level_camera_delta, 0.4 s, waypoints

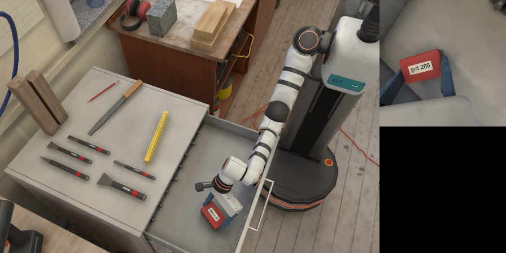R 26 1094 379, -41 87 -28, -56 0 83, 89. Camera 1893, -3 83 55, 100 4 0

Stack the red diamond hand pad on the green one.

R499500502500502500507
